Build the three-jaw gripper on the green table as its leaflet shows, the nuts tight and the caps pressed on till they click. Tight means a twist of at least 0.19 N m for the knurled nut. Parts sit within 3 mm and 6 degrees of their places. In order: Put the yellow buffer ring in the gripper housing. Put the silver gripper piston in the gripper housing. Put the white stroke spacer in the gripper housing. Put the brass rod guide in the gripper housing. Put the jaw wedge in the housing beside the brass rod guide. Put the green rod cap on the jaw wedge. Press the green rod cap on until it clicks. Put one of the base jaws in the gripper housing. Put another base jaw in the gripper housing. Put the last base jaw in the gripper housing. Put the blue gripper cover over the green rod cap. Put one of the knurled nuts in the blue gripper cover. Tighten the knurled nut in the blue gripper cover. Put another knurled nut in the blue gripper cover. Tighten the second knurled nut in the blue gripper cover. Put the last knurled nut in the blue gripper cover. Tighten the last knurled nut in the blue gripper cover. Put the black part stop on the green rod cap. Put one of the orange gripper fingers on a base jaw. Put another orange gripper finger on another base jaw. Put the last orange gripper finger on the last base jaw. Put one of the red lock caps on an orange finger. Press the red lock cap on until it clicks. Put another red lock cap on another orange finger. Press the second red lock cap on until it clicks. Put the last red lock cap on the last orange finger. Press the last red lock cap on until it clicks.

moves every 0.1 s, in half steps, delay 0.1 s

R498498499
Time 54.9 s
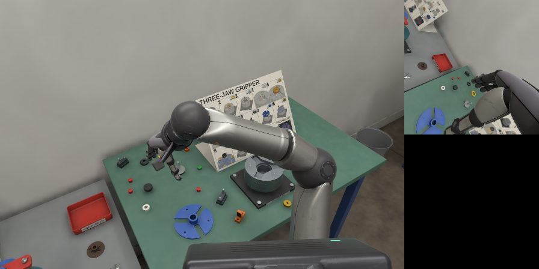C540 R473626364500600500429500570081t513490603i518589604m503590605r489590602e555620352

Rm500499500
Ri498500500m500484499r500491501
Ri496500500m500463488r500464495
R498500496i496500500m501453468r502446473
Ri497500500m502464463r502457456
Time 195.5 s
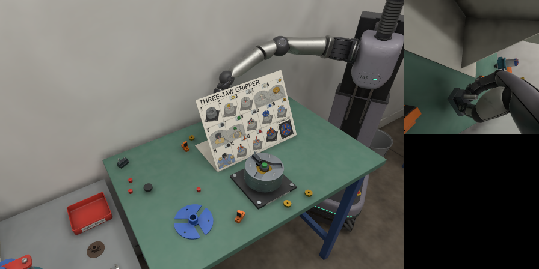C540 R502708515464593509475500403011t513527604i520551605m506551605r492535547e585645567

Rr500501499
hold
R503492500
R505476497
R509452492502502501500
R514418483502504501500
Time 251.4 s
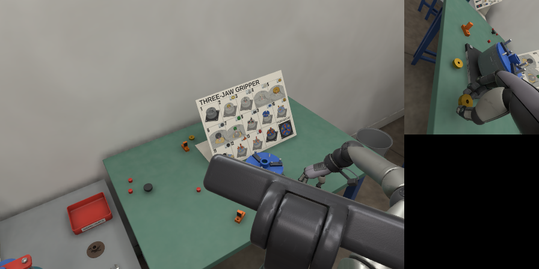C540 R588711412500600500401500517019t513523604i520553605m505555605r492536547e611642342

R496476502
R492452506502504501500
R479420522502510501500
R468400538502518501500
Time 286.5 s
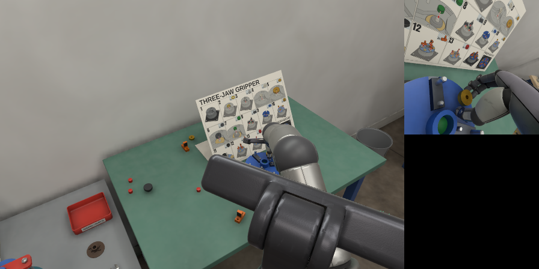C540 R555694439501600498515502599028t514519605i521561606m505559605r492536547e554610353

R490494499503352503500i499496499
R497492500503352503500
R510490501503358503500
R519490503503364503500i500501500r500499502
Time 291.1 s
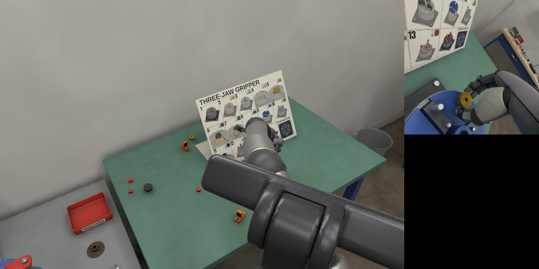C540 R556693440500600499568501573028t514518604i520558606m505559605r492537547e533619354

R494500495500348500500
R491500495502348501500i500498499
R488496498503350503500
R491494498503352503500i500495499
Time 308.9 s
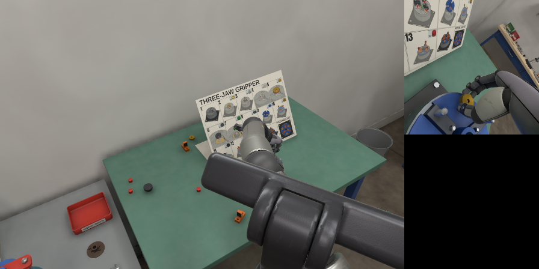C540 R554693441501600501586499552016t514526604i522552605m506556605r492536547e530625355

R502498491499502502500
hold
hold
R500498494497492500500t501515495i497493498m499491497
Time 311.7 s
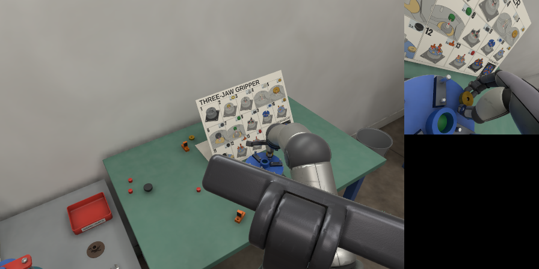C540 R555693440500600499530501595020t512525604i520558605m505558605r492534555e548611353

R498498499501554498500t503514495i499492498m500493497r500500497
R498496499500552500500t503517494i499491497m500493497
R498496499500538500500t503518493m500492497r500500498
Rt502519493i498490497m500492497r500500498
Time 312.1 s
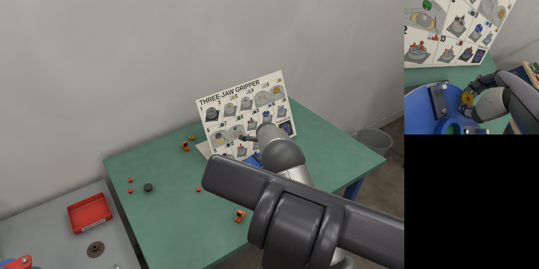C540 R555694440500600499556501583018t513526604i520557605m505557604r492534552e537615353

Rr500500498
Rr500500498
hold
Rt503519493r500501498
R500496497500510500500
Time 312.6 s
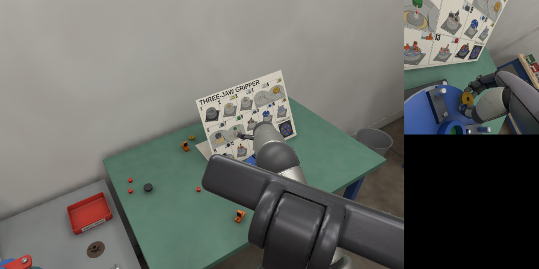C540 R555694440500600499559501581018t512526604i520557605m505557604r492534549e536616353

R500496497500528500500
R500496497501544498500
R501496498501554498500r500501499
R501496498501558498500
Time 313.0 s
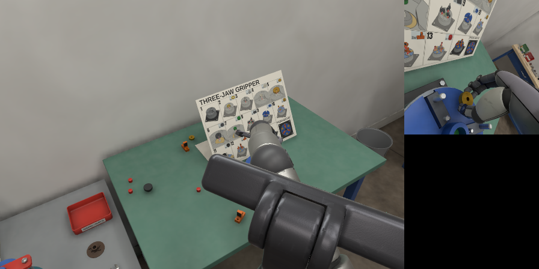C540 R555694440500600499574500567018t512526604i520557605m505557604r492535548e532620354

R501496498500558500500
R501496498500558500500t504522491i498489497m500491497r500501499
R503496497500558500500t504525490i498487497m500490497
R503496497500558500500t504527488i498486496m500488496
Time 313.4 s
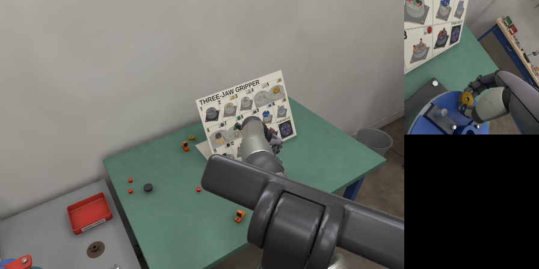C540 R555693440499600499592501539018t513526604i520557605m505556605r492536547e531628357

R503496497501558498500
R503498497501548498500
R503498497500532500500
hold
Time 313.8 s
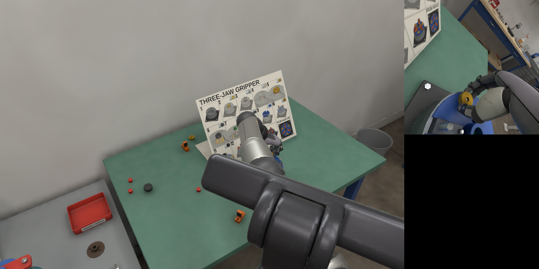C540 R555693440500600500599500512018t513526604i520556605m505556605r492536547e534637361

hold
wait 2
Rt503521492i499489497m500492497
R503496497500498500500t501507498i500496499m500497499
R503496497498494499500t500499500i500501500m500501500
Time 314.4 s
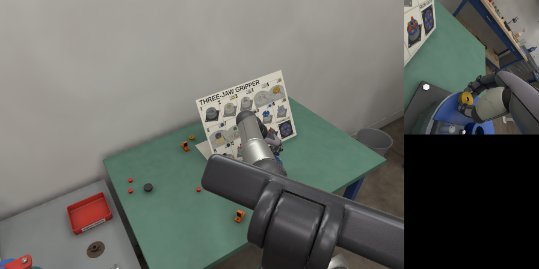C540 R555693440500600500600500510018t513526604i520556605m505556605r492536547e535638362

R503496497500484500500t500498500i499503500m500502500
R501498496500454500500t500498500i499504500m500504500
R500498497500422500500t500499500
R500496494500392500500i500501500m500501500
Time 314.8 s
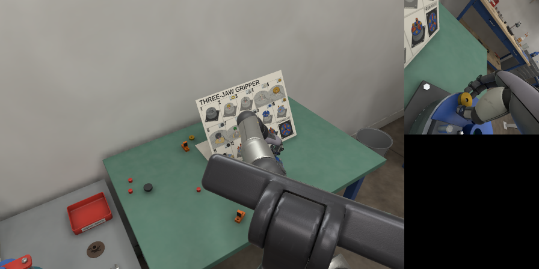C540 R555693440499600499597501524025t513522605i520560605m505559605r492536547e531631358

R500498494500372500500t499500499i500499500
R500498494500358500500t499500499
R498500493502352501500
R495500493502350501500
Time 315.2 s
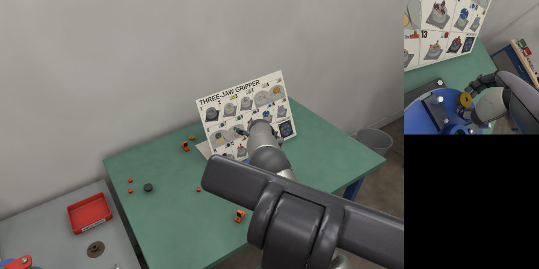C540 R556694440500600498557502582025t513521604i520559605m505559605r492536547e540614353

R491498495503350503500t500498500r500499503e748486497
R488494498503352503500
R491494498502352504500
R500492497503352503500i501492499
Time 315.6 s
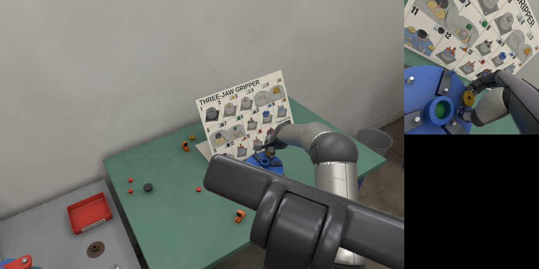C540 R554694440501600498475502597032t513520604i519567606m505562606r492535549e579617354

R511492493502356501500i501489499m501495499
R515492489502368504500i502499499m501497499r500498506
R516494490502406504500t499510498i501501499m500496498r500499505
Rt501521495i500497499m500491497r500500502
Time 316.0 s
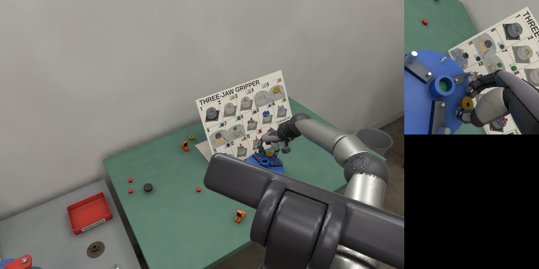C540 R554693439502600500414502550030t513519604i520563605m505559605r492534553e587636359

R504502498500484503500t502529490i499488498m499486495r500500498
R500500497499504502500
Ri499492498m499483494r500500498
Rt500522491m500481493r500500498
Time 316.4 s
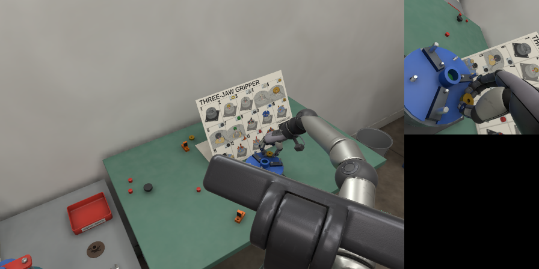C540 R556693439500600501408500540017t515528603i519556604m504559605r492534552e586638360

Rt500523490i499494498r500500498
Rr500500498
Ri500495499r500500498
hold
R500500500500512500500t499524490i500496499r500501498
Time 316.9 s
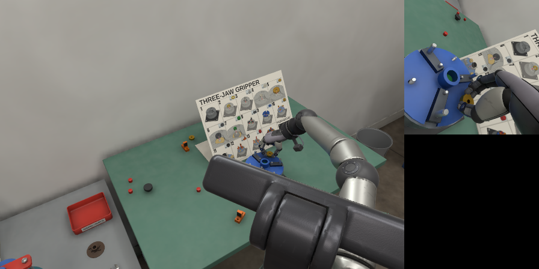C540 R555693439500600500409500541016t515528603i519555604m506558605r492534549e586638360

R500500500500532500500
R500502500500548500500
R498502499500556500500
R500502500500560500500t498524490r500501499
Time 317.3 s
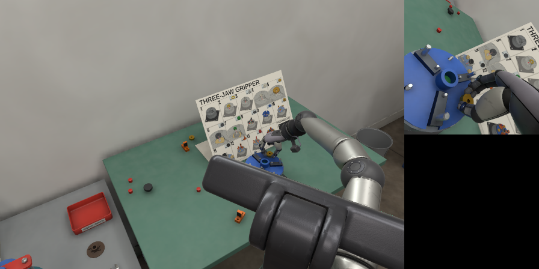C540 R555693439500600500417500556016t515528603i520555604m506558605r492535547e590633357

R500502500500562500500
R499502502500562500500
R500502500500562500500
R500502500498562499500
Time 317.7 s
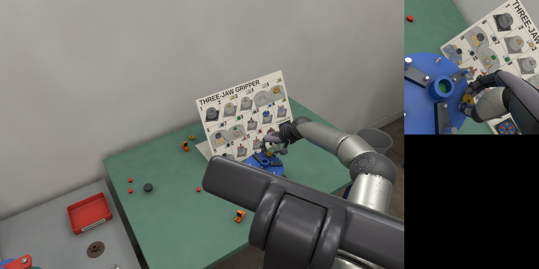C540 R555693439500600500441500581016t514528604i520555604m506558605r492536547e588624354

R502502501498562499500
R502502501498562499500
R504502501501562498500m498480491
R504502501501562498500
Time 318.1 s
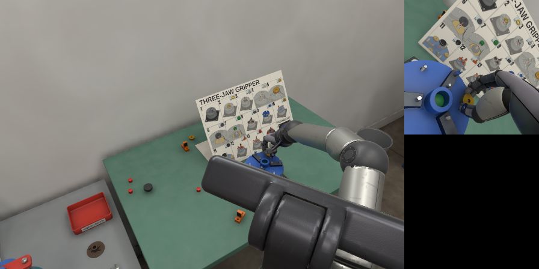C540 R554693439500600499472500596016t511528604i520554604m506559605r492536547e576614353

R504502501500562497500t504524489i499497499
R506502500498562499500
R507500501500562500500
R506500500500556500500
